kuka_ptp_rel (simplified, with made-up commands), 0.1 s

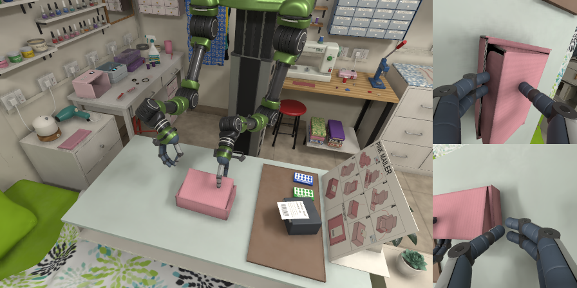R joints -4 33 82 55 -94 96, 692 -51 455, 27 27 -92, 14 -96 -24, 1, tips 0 -9 143, 12 9 145, -12 9 145. L joints -13 11 105 -26 -58 -152, 656 151 406, 39 6 -92, 90 20 40, 44, tips 0 29 145, 12 -30 147, -12 -32 147. Torso joints 578. Base. Camera 1283 421 1156, -70 -33 -63, -43 90 2

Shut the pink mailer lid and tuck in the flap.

R: GRIP(10.2)
L: PTP_REL {A1 0.07, A2 0.29, A3 -0.13, A4 0.38, A5 -0.55, A6 -0.26}
L: GRIP(28.2)
